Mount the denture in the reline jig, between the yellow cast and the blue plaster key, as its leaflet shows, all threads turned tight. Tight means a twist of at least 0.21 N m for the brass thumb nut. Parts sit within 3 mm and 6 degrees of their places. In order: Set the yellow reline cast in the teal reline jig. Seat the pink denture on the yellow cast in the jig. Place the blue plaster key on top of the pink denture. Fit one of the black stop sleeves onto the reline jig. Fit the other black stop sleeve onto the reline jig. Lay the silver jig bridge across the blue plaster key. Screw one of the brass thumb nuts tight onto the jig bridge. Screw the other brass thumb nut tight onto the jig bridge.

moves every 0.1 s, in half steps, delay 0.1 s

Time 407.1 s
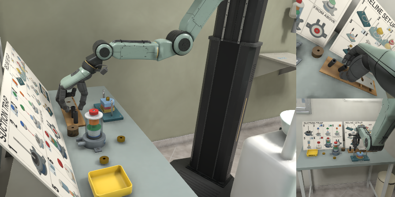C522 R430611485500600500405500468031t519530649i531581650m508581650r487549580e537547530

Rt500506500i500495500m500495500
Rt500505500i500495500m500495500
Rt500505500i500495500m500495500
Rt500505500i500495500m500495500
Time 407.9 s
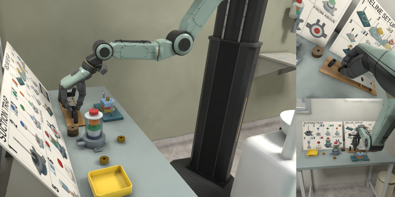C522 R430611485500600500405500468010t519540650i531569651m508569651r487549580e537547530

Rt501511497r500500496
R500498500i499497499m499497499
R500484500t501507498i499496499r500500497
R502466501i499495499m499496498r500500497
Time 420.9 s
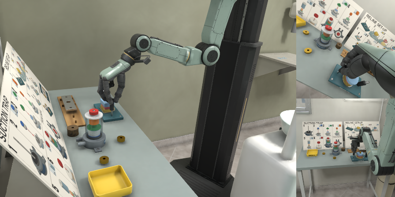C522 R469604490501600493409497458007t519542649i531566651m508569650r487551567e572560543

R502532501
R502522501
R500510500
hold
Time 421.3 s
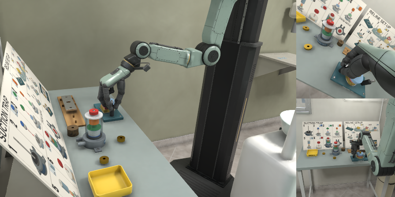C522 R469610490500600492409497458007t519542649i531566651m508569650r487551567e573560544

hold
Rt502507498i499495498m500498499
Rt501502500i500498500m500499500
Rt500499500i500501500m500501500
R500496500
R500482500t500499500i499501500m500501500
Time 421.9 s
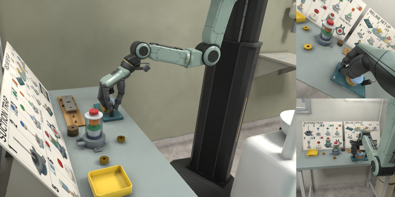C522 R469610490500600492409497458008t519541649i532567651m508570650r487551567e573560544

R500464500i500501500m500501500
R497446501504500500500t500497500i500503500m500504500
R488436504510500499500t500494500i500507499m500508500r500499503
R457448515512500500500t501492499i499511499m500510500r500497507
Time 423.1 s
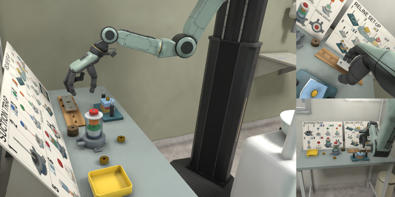C522 R432601505501600500409501458061t519516648i531596650m508598650r487548579e541551540

R433528531
R460532518
R484530506
R496520502
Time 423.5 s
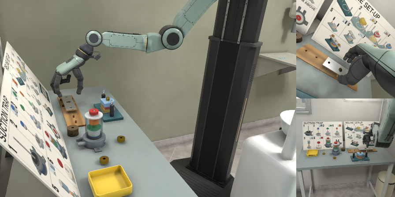C522 R417607512501600500409501459062t519515648i531597650m508597650r487548579e527543540

hold
hold
R501510498t500502500i500498500m500498500
R501520498i500499500m500499500
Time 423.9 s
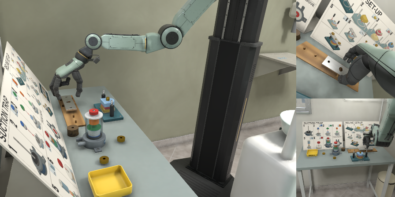C522 R417610512500600500409500459062t519515648i531597650m508597650r487548579e527542541

R500524500t500506500i500497500m500497500r500500498
R500524500t500502500r500500501
R500522500t500503500r500501500
R500518500t500499500r500500501
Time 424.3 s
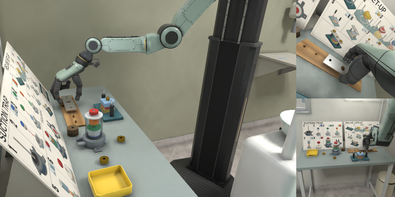C522 R417614512500600500409500459056t519519649i531594650m508594650r487548579e526542540

R500510500
hold
hold
Rt500501500i500498500m500498500
Rt500505500i500495500m500495500
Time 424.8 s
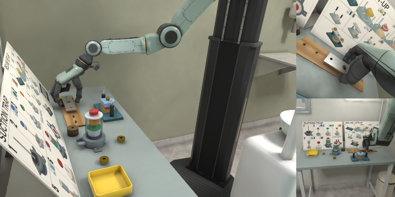C522 R417617512500600500409500459056t519518649i531594650m508594650r487548580e525541540

hold
Rt500504500i500495500m500495500
Rt500499500i500495500m500495500
Rm500495500
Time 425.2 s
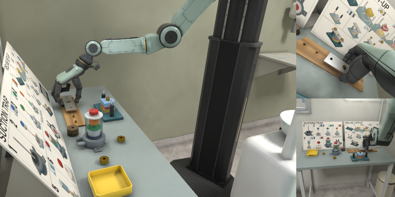C522 R417617512500600500409500459047t519522649i531588650m508588650r487548580e526541540

R500502500i500495500m500495500
Ri500495500m500495500
Rm500495500
Ri500495500m500495500
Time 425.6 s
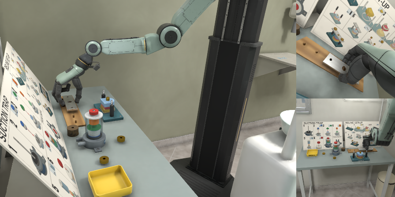C522 R417617512500600500409500459043t519520649i531582650m508582650r487548580e525541540

Ri500495500m500499500
Rt500503500i499500500m500499500
Rt501511499i499498499m500497499r500500499
Rt501519497i499495498m500493497r500500496
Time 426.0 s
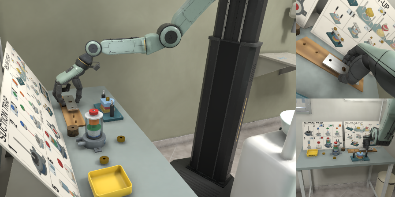C522 R417617512500600500409500459042t519519649i531580650m508580650r487548580e525541540

R500498500t502522496i499491497m500491496
R500484500i499491498r500500496
R503466499i499490498m499489497r500500497
R519452496r500500497
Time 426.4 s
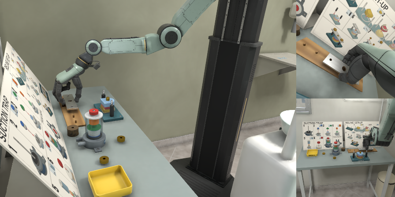C522 R417616512500600500409500459038t520522648i530580650m509580650r487548576e526542540

R540446492r500501497
R562452487
R576462484t501521496r500501497
R587468482
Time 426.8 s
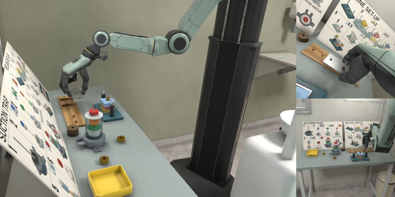C522 R427604510499600500409499459038t520522649i530580650m508580650r487549572e536548541

R596468480r500501497
R598468479
R594470482
R583476484499498497500m500490496r500501499
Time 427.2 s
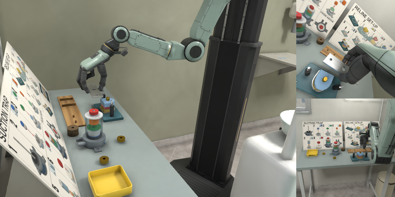C522 R448597506499600500409499459038t520522649i530580650m508580650r487550568e554556542

R570486487
R549502491
R528520494
R510520495
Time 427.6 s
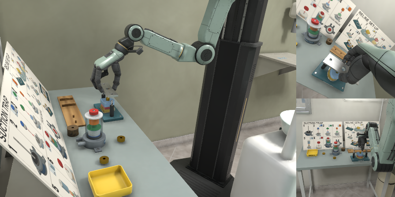C522 R461596504500600500409499458038t520522649i531580650m508580650r487551568e567559543

R504510498
hold
hold
hold
R496502500500498500500
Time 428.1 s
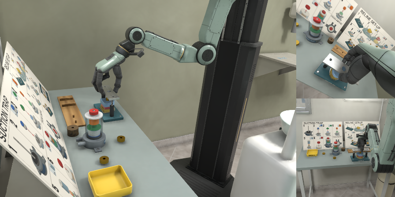C522 R462598504500600500409500458038t520522649i531580650m508580650r487551568e568559544

R492506497500496500500
R493508496
R497508498
R500508500
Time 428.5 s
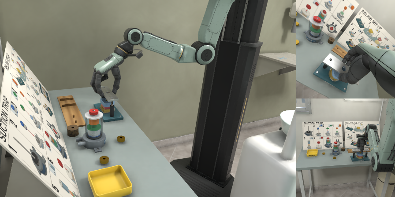C522 R461600503500600500410500457038t520522649i531580650m508580650r487551568e567559543

R502508501
R502510501
R500510500
R500510500
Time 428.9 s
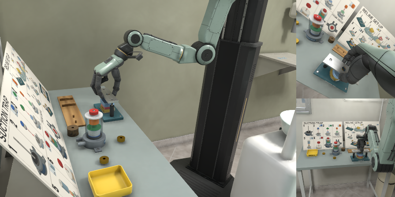C522 R461602503500600500410500457038t520522649i531580650m508580650r487551568e567559543

R500510500t500521496
R500510500
R500508500
R500508500
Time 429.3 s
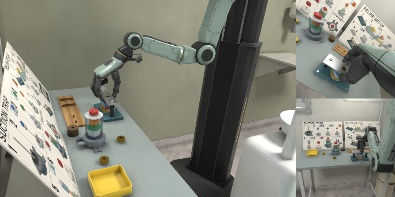C522 R461604503500600500410500457038t519522649i531580650m508580650r487551568e567559544

R502510501
R502510501
hold
R500500500
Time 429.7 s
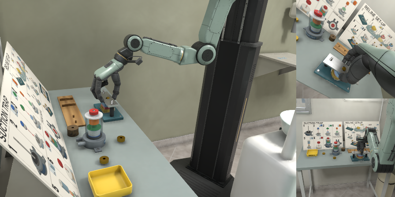C522 R461606503500600500410500457038t519522649i531580650m508580650r487551568e568559544

hold
hold
Rt501514498i500494499m499493498
Rt500503500i500499500m500498500
R500500500500498500500t500499500i500501500m500501500
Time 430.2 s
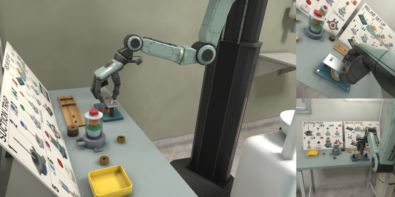C522 R461606503500600500410500457039t519522649i531580650m508580650r487551568e568559544

R500496500
R501484498t500499500i500501500
R502468497m500501500
R505454489t500497500i500504500m500504500r500500501
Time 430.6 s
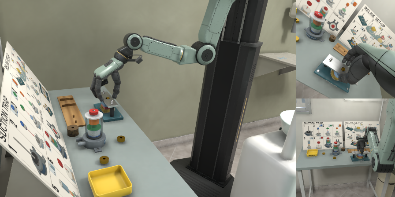C522 R461605503500600500410500456042t519520649i531582650m508581650r487551568e568559544

R507450481t500495500i500511500m500511500r500498505
R508456479t500492500i500513500m500514500r500499506
R506468483500502500500t500491500i500513500m500514500r500499506
R504484490t500492500i500509500m500510500r500499506
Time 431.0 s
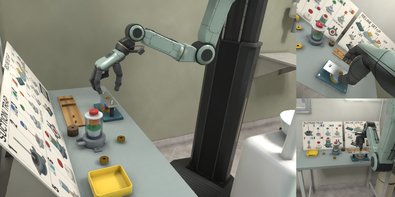C522 R462594499500600500410500456060t519514649i531593650m508593650r487550573e566559543

R502494497500500500500t501496500r500499506
Rt501500500r500499504
hold
Rt500502500i500501500
Rt500499500i499504500m499494498
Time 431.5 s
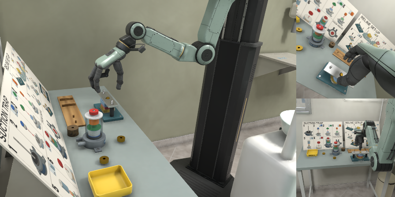C522 R463592498500600500410500457071t520510649i531600650m508601650r487549579e566559542

Rt500491501i496512501m498477487
Rt500483500i492518500m499456462
Rt500482499i492516499m500460452
Rt500486498i493513497m502477456r500500501
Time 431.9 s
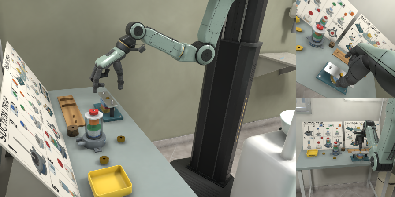C522 R463592498500600500410500457073t520498649i525616651m506565625r487549579e566559542

hold
Rt500496499m500499490
Rm500500496
R499500497500498500500t500506501i499498500
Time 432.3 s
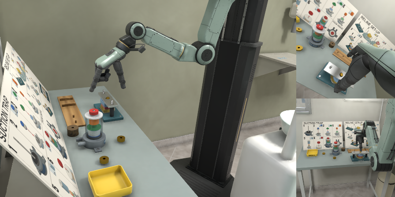C522 R463592498500600500410500457082t519487647i520625648m508552591r487549580e566559542

R503502488500490500500t500510501i499495501
R509506475500480500500t500512501i500492501
R517510459500470500500t500512500i500491501
R522512443500460500500t500511500i500490501
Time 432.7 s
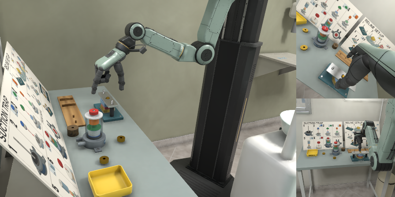C522 R464593496500600500414500450070t520497649i519620649m508552590r487549580e566559542

R526514429500448500500t500511500i500490500
R530516419500438500500t500511500i500489500
R532518412498434499500t500511500i500489500
R534518408498432499500t500511500i500489500
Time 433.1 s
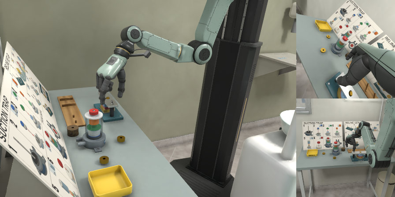C522 R470597478499600501444500417047t520512649i520605650m508552590r487549580e562558539

R535518408498432499500t500509500i500489500
R535518411498432499500t500502500i500490500
R532522416498432499500t500502500i500495500
R530528422498436499500t500499500
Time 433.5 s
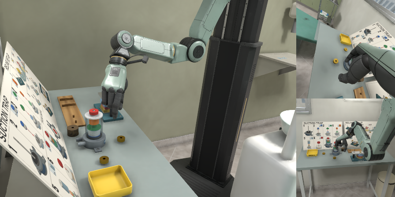C522 R477601461499600501486501401032t520521649i520593650m508552590r487549580e552554531

R523538441498446499500t500507499i500493499m500500498r500500498
R514544464498456499500t500501500i500498500m500501500r500500499
R506540483498470499500t500504500i500496500
R503532495500482500500t500498500i500502500m500500501r500500501
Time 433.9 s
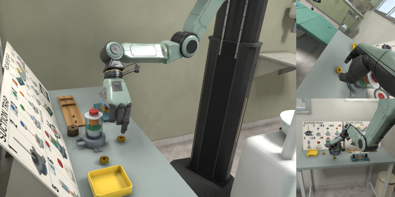C522 R482610447500600500531500405027t520524648i520588650m508552589r487549579e541547521

R502518501500492500500t500499500
hold
R500500500
hold
R500502500t500501500i500499500
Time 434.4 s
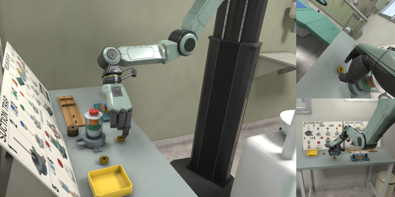C522 R482613447500600500536500407029t519523648i520589650m508552589r487549580e539545519

R499510502i500500501
R499518502t500506500i500495500m500500499r500500499
R498522499t500501500i500499500m500500501r500499500
R498524499t500501500i500497499r500499500
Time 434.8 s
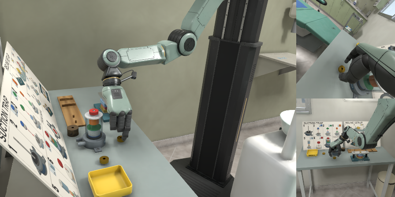C522 R482615447500600500536500407027t520524648i520589650m508552589r487549580e538545519

R500522500i499500500m500500501r500500501
R500518500
R500510500
hold
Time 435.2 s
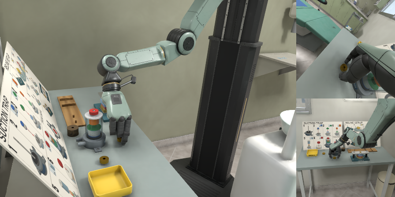C522 R482620447500600500536500407025t520526648i519587650m508552590r487548580e537544518

Ri500499500
hold
Rt500501500i500498500
Rt500504500i501495500
hold
Rt500504500i501495500
Rt500503500i500495500
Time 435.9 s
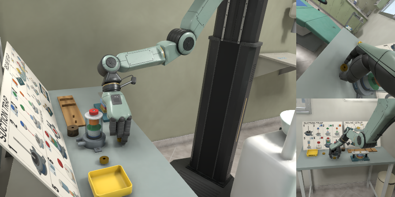C522 R482621447500600500536500407020t520528648i520583650m508552590r487548580e537544518

Rt500503500i500495500
Rt500503500i500495500
Rt500503500i501495500
Rt500504500i501495500
